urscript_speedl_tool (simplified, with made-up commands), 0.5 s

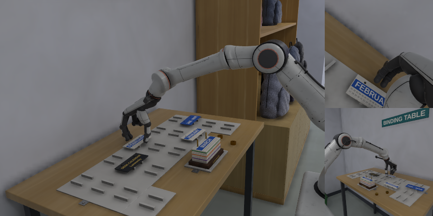R -134 510 1224, 0 100 -1, -88 0 48, 64, tips 21 24 177, 34 109 178, 9 109 178, -14 57 94, -30 55 84. Base. Camera 542, -1 30 95, 100 5 0

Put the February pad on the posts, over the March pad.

speedl(in_tool([-0.001, 0.000, 0.020, 0.00, 0.00, 0.00]), a=5)
rq_move(142)
set_thumb([0.000, 0.005, 0.000])
set_index([0.000, -0.006, 0.000])
set_middle([0.000, -0.006, 0.000])
set_ring([0.000, 0.000, 0.000])
set_little([0.000, 0.000, 0.000])
set_base([0.000, 0.000, 0.000])
